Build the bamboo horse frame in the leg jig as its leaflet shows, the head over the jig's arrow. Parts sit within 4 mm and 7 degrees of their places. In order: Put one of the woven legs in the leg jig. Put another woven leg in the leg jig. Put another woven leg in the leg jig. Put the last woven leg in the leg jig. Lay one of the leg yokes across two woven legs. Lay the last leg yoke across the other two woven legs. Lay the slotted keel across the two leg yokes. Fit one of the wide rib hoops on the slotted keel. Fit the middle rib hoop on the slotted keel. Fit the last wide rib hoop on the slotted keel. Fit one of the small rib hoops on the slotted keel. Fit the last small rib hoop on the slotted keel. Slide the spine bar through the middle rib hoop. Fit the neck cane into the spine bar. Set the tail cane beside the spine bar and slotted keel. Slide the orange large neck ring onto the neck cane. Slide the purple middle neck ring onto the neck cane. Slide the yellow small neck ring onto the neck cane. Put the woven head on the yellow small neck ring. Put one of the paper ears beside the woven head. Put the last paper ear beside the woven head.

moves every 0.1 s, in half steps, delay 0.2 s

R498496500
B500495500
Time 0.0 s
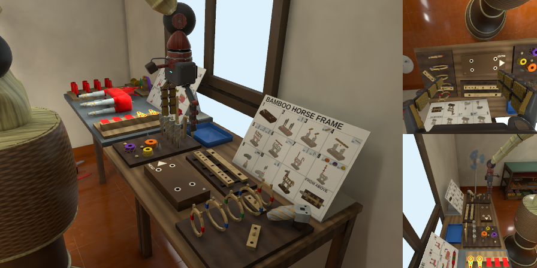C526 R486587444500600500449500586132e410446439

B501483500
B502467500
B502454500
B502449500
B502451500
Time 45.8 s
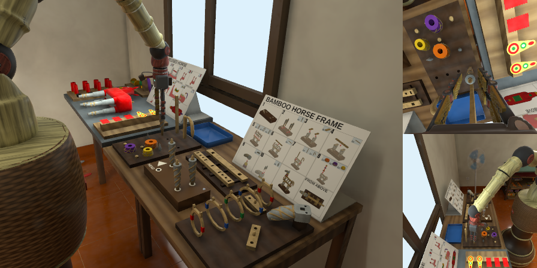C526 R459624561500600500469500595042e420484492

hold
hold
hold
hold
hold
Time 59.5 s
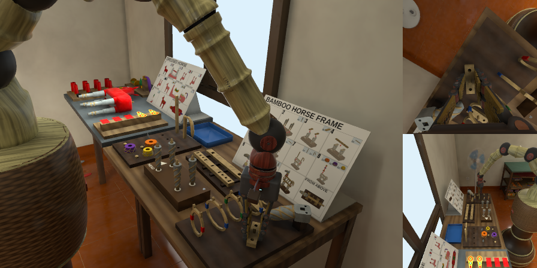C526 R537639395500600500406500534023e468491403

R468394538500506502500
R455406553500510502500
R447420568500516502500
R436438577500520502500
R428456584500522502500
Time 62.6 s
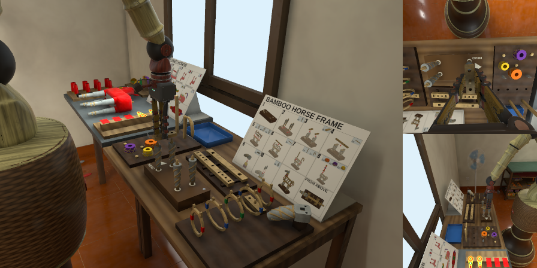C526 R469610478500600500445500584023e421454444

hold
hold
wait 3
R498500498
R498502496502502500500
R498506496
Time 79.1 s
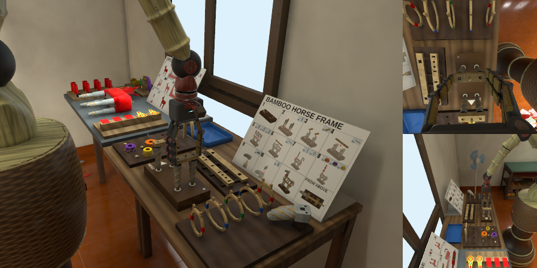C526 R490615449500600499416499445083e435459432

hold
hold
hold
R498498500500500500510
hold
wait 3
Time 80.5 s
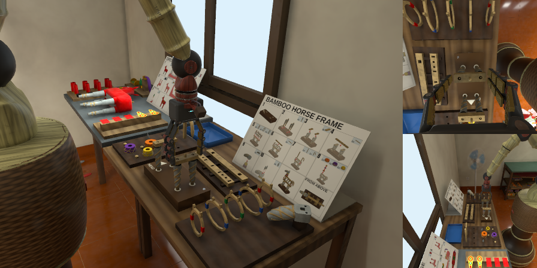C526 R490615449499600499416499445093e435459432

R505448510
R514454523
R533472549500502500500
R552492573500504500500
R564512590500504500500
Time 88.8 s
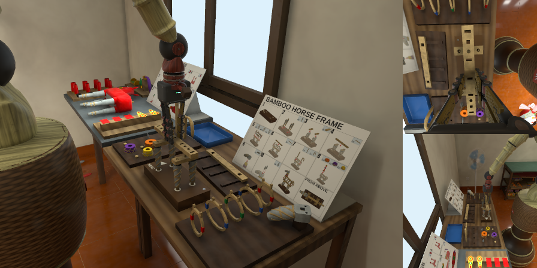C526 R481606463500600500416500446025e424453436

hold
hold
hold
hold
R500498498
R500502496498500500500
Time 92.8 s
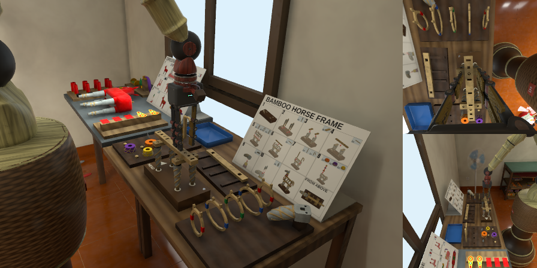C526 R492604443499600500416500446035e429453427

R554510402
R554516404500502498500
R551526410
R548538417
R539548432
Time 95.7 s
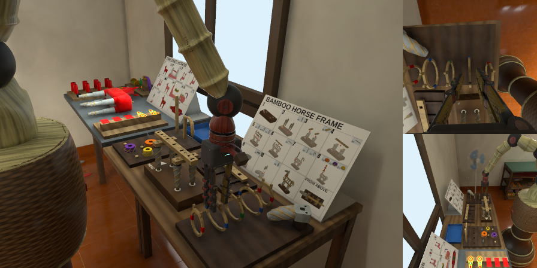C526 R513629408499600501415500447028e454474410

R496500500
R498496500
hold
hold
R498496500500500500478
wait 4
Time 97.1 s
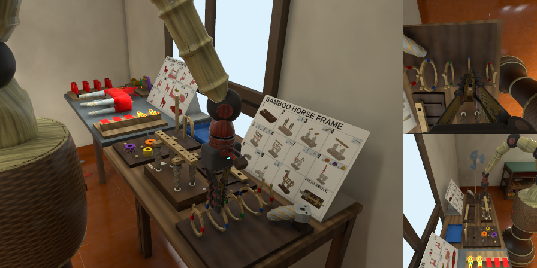C526 R513630408500600501415500447006e454475410

hold
hold
hold
hold
R498490500
R498478500
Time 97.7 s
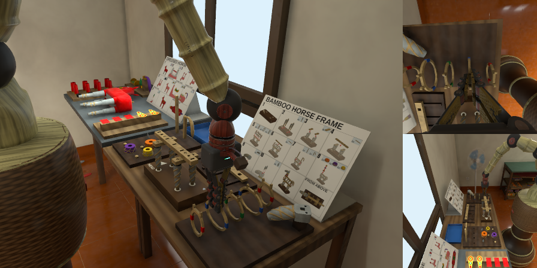C526 R513630408500600501415500447005e454475410

R496458500
R496436502
R493412507
R490396515
R484392524500506500500
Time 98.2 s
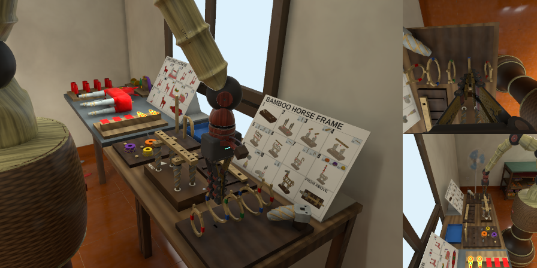C526 R513619408500600501415500447005e448467411

R479396532500518500500
R476412539500530502500
R476430541500536502500
R474448541500540502500
R470458543500540502500
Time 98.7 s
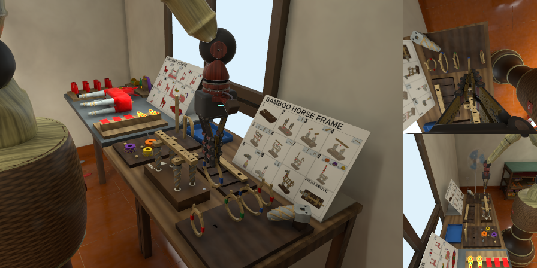C526 R508595416501600500407501463005e433453415

R469464548500540502500
R469466549500540502500
R467472552502540500500
R467478554502540500500
R465484554502540500500
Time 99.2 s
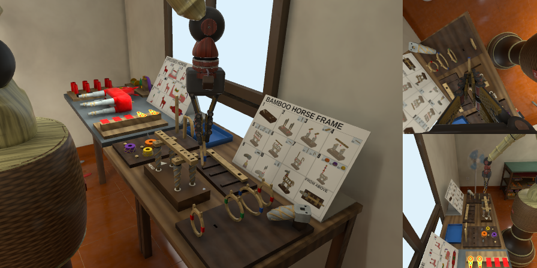C526 R501587428500600500400500497005e424448419

R465486554500540502500
R465488554500540502500
R465490554502540500500
R465490554502540500500
R463488552502540500500
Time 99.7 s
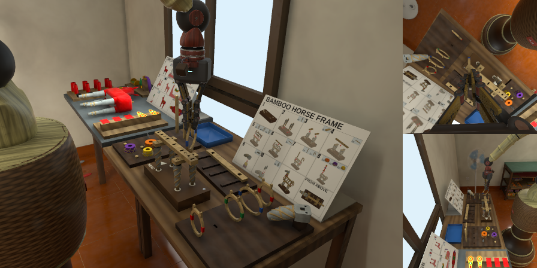C526 R493584442501600500405501532005e417445424

R465490552500540502500
R465492554502540502500
R465492554502540502500
R465494554502540500500
R463494554500540500500
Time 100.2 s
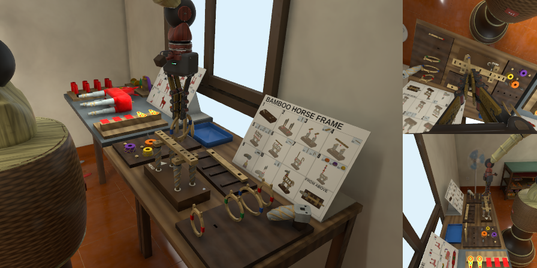C526 R485583456500600500422500563005e412443428

R462498558500540500500
R462504560502532500500
R464514556502522500500
R472520541502510502500
R486522520502504502500
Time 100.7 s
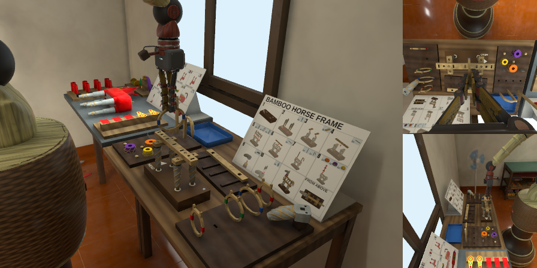C526 R476584471501600500444501583005e409443433

R496518502
hold
hold
hold
hold
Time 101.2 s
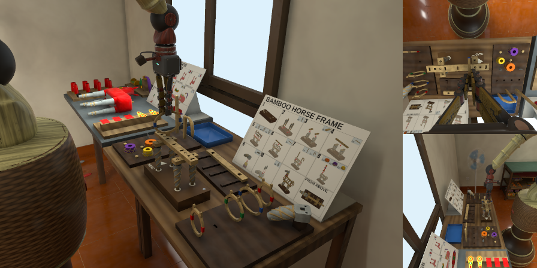C526 R474588474500600501445500584005e410445435

hold
R500498498
R500498496
R501498494
hold
R500498496
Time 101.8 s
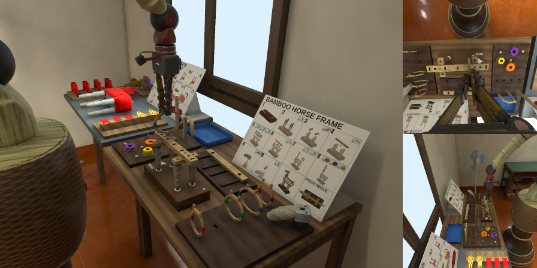C526 R474588474501600501445500584005e410445435

hold
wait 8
R498498498
R494502499
R492504499
R494504499
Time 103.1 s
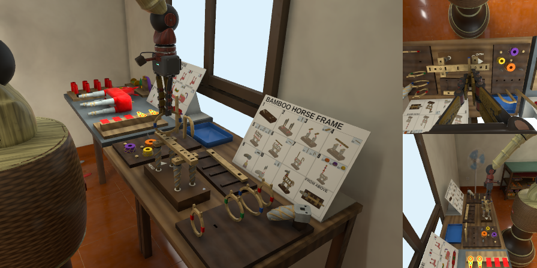C526 R474588474501600501445500584005e410445435

R498502498
hold
R500502496
R500504496
R500508496
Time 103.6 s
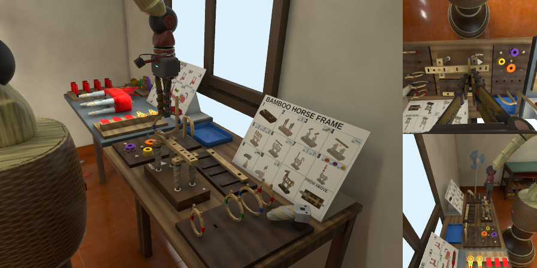C526 R473590474501600501445500584005e411445435

R500508498
R498498496
hold
R500498498
hold
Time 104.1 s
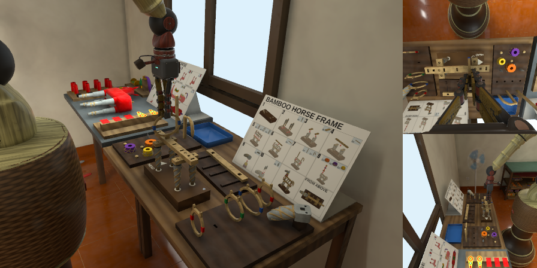C526 R473591474501600501445500584005e411446435

hold
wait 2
R500494498
R500490500
hold
hold
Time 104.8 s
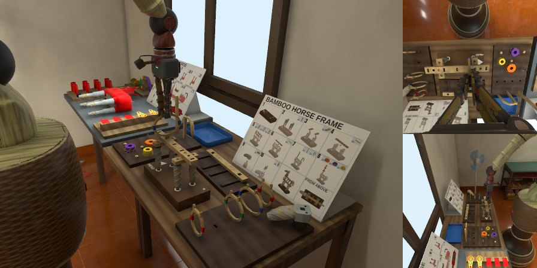C526 R473590474501600501445500584005e411445435

hold
R500500496
R500504496
R500508496
R500508498
R498510498
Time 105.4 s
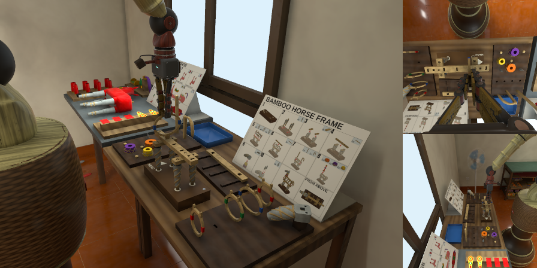C526 R473591474500600501445500584005e412446436

R498510498
R498510496
hold
R500496498
hold
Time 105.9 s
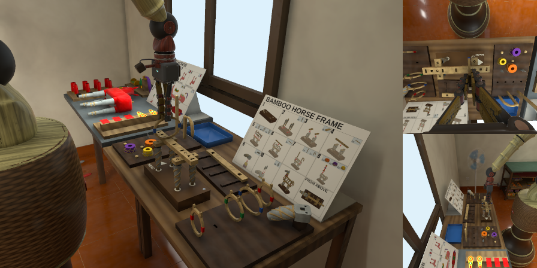C526 R473593474501600501445500584005e413447436

R500498498
hold
hold
hold
R500498496500500500516
hold
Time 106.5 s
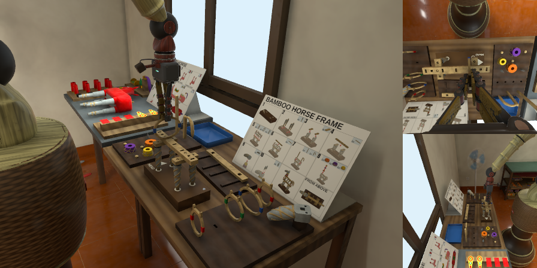C526 R473593474501600501445500584005e413447437

hold
hold
hold
hold
hold
hold
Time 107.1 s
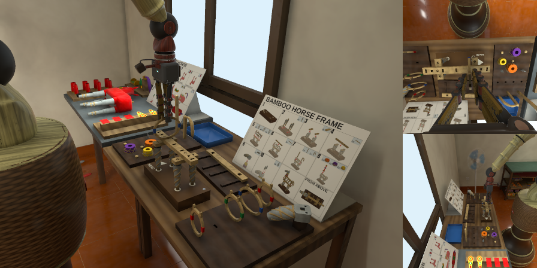C526 R473593474501600501445500584022e413447437

hold
R498482498
R500462498
R503446494
R510446485
R527462467500494500500
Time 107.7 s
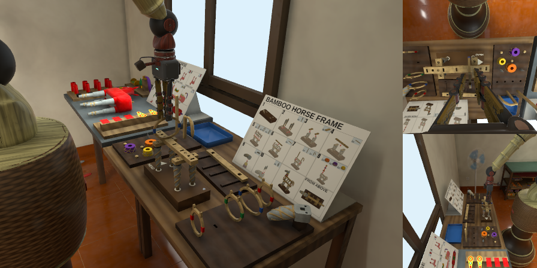C526 R473589474501600501445500584022e410444434

R549486447500486500500
R558508438500476500500
R554516440500466500500
R543520447498460500500
R539520452498460498500
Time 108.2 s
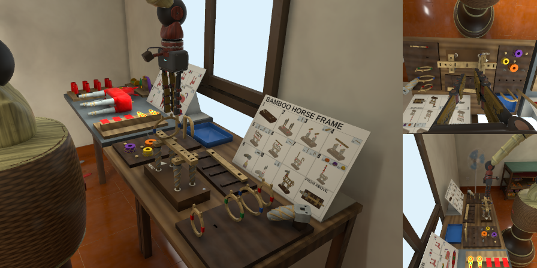C526 R483585464500600501436499577022e414445430

R537524454500460498500
R538526456500460498500
R540526456500460498500
R540526456500460498500
R537526454500460500500
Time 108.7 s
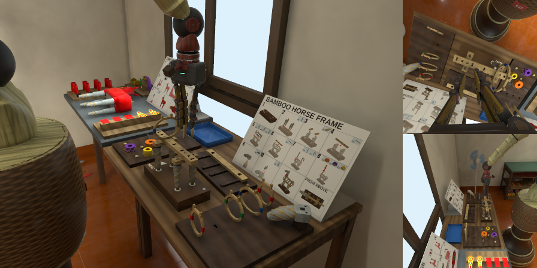C526 R493591452500600501413500550022e423449428

R538526456498460498500
R538524456498460498500
R538526456500460498500
R538526456500460498500
R538526456500460498500
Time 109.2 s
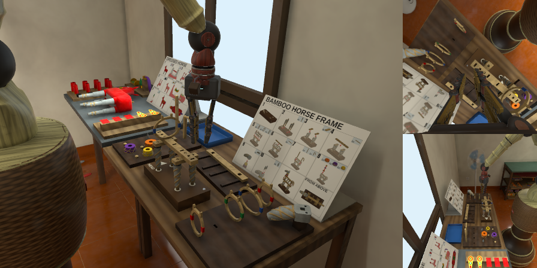C526 R503598441499600500401499517022e433454425

R536526458500458498500
R536526458500460498500
R536528458500460498500
R536528458498460498500
R536530458498460498500
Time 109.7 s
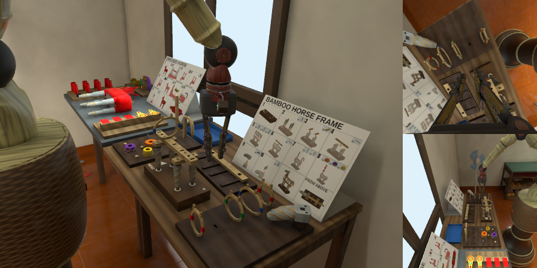C526 R513606430500600501402500481022e443461421

R536534458500462498500
R536538458500468500500
R534542460500476498500
R525538471500486498500
R512530483
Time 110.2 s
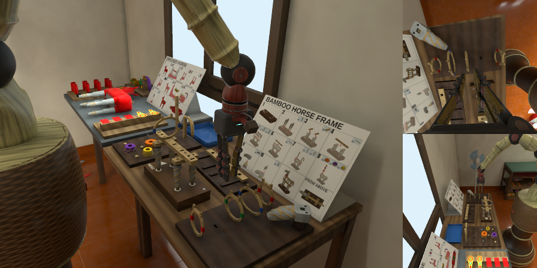C526 R523615419499600500413499451022e453470416

R503514494
hold
hold
hold
R498498500
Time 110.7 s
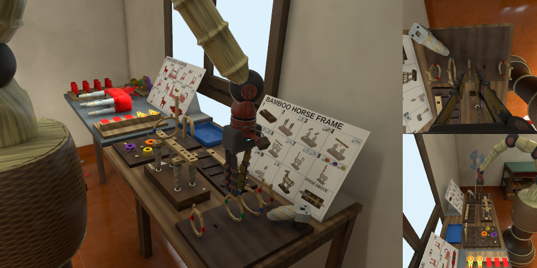C526 R526621416500600501415500447022e456474415

hold
hold
R496496502
R496496504
hold
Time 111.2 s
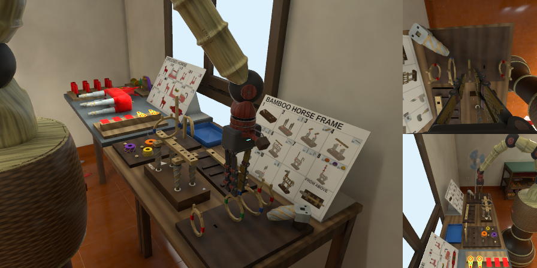C526 R526621416500600500415500448022e456474415

hold
hold
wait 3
R496510500
R498524500
R496534500
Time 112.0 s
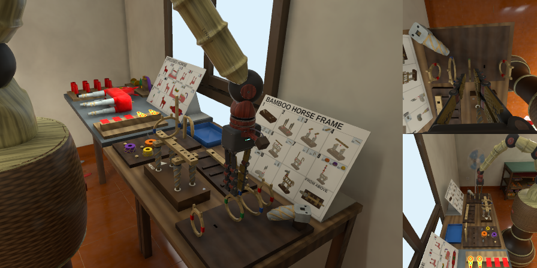C526 R526622416500600500415500448022e456474415

R498534500
R498526500
R498516500
R498504500
hold
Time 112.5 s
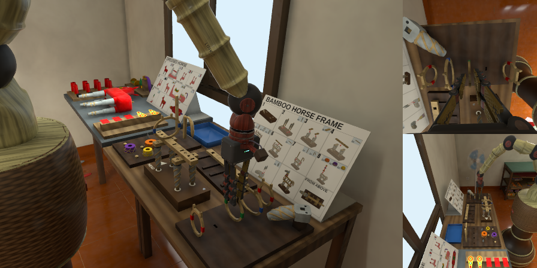C526 R526630416500600500415500448022e460479415

hold
hold
hold
R498496500500500500478
hold
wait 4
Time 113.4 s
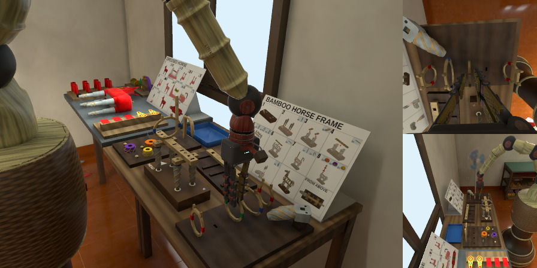C526 R526630416500600501415500448016e460480415

hold
hold
hold
hold
hold
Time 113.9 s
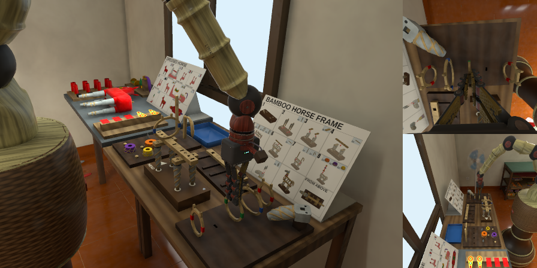C526 R526630416500600500415500448006e460480415

hold
R498490500
R498478500
R498458500
R496436502
R493414507
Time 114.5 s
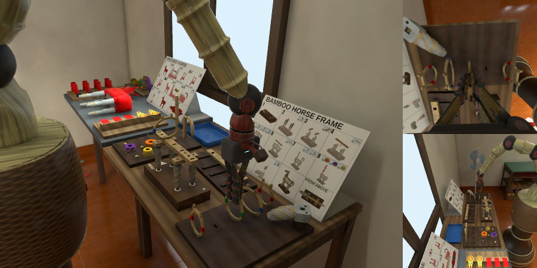C526 R526628416500600500415500448005e458477415

R487396511
R480392518498506500500
R473400527498518502500
R469420531500530502500
R471438529500536502500
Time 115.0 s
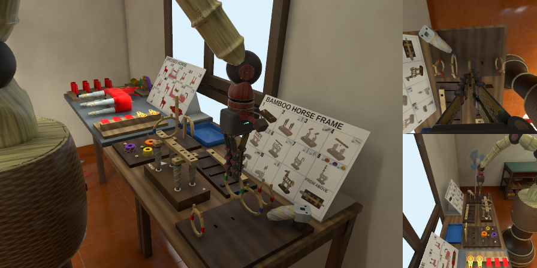C526 R524606419501600500413501450005e446462417

R469454527500540502500
R471460531500540502500
R467466534500540502500
R466468536500540500500
R462474536500540500500
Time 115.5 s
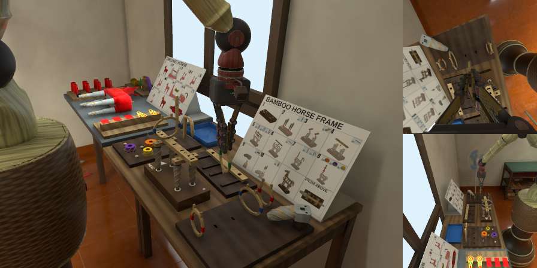C526 R517592426500600500402500480005e436455419

R460476536502540500500
R460482538502540502500
R462484538500540500500
R460490538500540500500
R460490538500540500500
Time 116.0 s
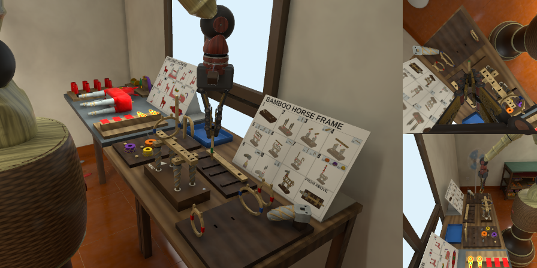C526 R508587435500600500401500516005e428450423

R458492541502540502500
R460492538500540502500
R460494538500540500500
R460492538500540500500
R458494539502540500500
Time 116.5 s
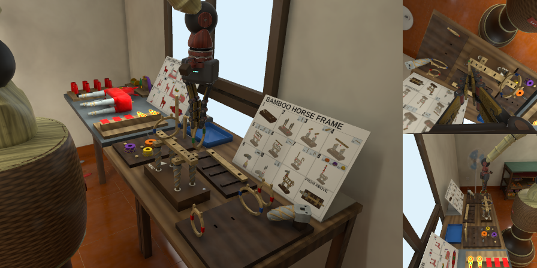C526 R498586446500600500413501549005e421447426

R460494538502538500500
R458496539502538502500
R458496541500538502500
R458498541500532502500
R458502541500522500500
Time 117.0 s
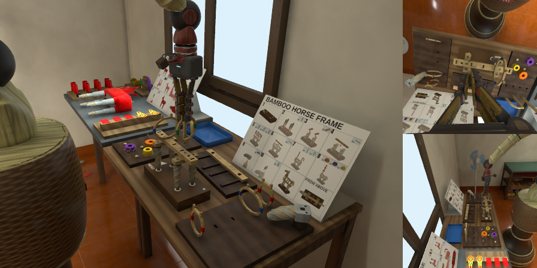C526 R488585456501600500434500575005e415445429

R465508532502512500500
R478514516
R492512505
hold
R502498498
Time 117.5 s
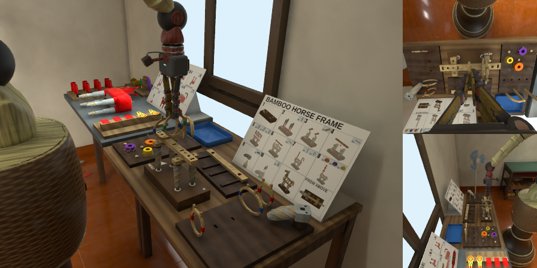C526 R480587464501600500446500584005e413445431

hold
hold
hold
hold
R500498496
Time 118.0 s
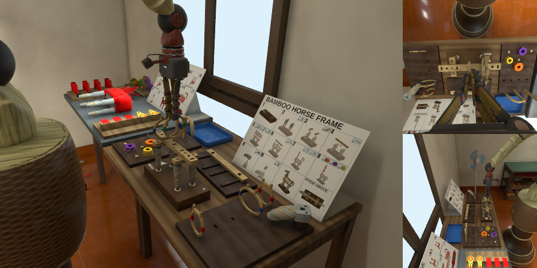C526 R480588464501600500445500584005e413445431

hold
hold
R500496498
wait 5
R498500496
R496504496
R494506497
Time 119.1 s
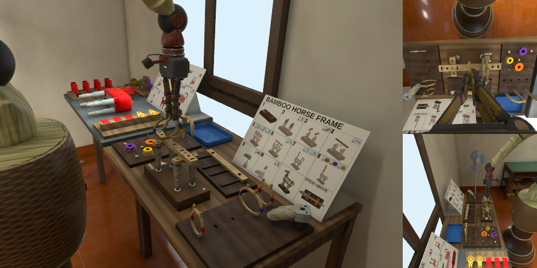C526 R481588464501600500445500584005e413445431

R496504496
R498502496
hold
R498502498
R498506498
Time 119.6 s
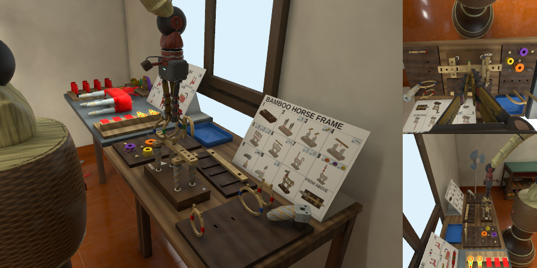C526 R480590463501600500445500584005e413446432

R498508498
R500508498
R500510498
R500510498
R498508498
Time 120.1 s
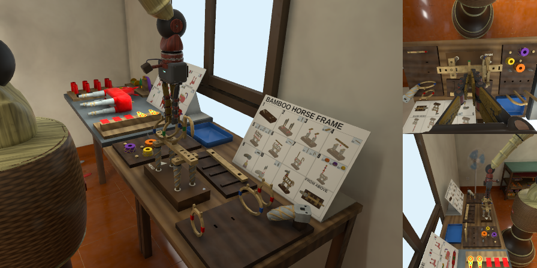C526 R480592463500600500445500584005e415447432

R498504498
hold
R500498498
R500498498
hold
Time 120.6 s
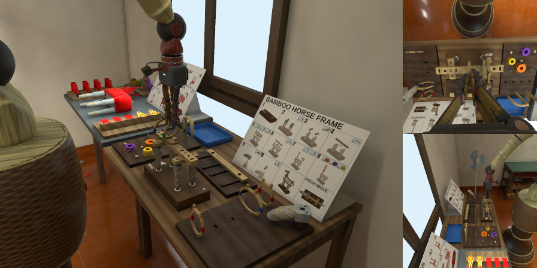C526 R480593464501600501445500584005e416447433

hold
hold
hold
R498498496500500500516
hold
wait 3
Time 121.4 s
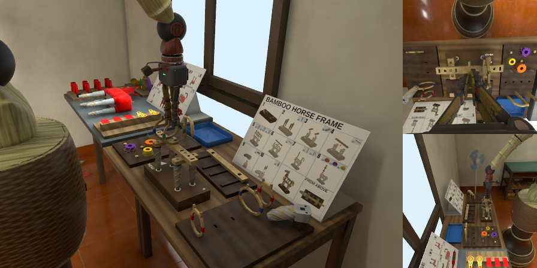C526 R480593463501600500445500584005e415447433

hold
hold
hold
R500496498
R500480498
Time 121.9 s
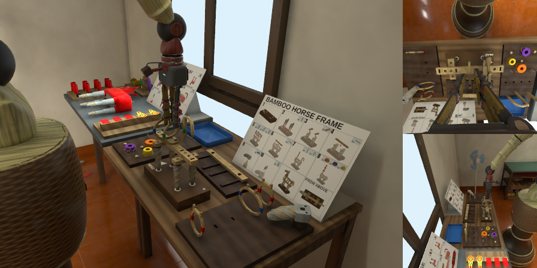C526 R480593463500600500445500584022e416447433

R500460498
R506446495
R513446489
R536464474500494500500
R558488460500484500500
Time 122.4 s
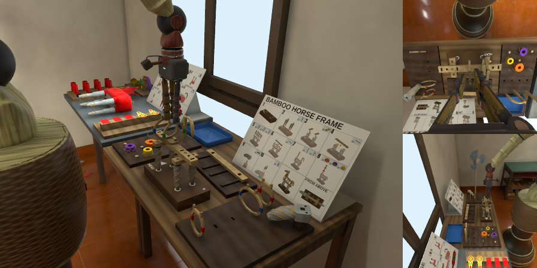C526 R480586463501600500445500584022e411444430

R566510455500472502500
R562514459500464500500
R551518465500460500500
R545518465500460498500
R543520467500460498500
